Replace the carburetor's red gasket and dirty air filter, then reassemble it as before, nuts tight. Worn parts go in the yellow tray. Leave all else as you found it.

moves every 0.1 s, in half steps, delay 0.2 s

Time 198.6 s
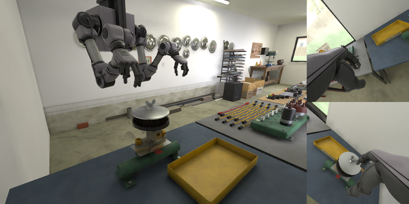C517 R478523404500600501564501423073t515503624i524590626m505591625r489540566l473538560e430530470 L549530522500600500425500566041t515481624i523425626m505425625r489460566l473462559e481537565

R562492449499510498500t500511500i499489500m500489500
R539508466499508498500t500509500i500495500m500495500
R520524483t500502500i500495500m500495500
R508530493t500503500
R502524499t500503499i500496499m500497499
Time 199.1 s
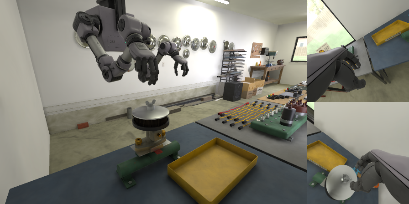C517 R495520389500600501557501418040t515519625i523574626m505574625r489540566l473538560e443520460 L549530522500600500425500566041t515481624i523425626m505425625r489460566l473462559e481537565

R500514500t501515497i499492498m500493498r500500498l500500498
Rt499500500i500499500m500499500r500501500l500500499
Rt499497501i500502501m500501501r500500501l500500501
Rr500500501l500500501
Ri500502500
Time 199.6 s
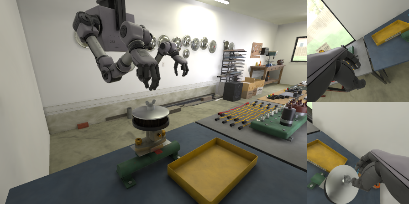C517 R497525388500600500556500417024t516529623i522567624m505568624r489540565l473538558e441521461 L549530522500600500425500566041t515481624i523425626m505425625r489460566l473462559e481537565

Rm500501500
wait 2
R502516499498504501500
R503534497498508501500
R503552497500512500500
R503562495500512500500
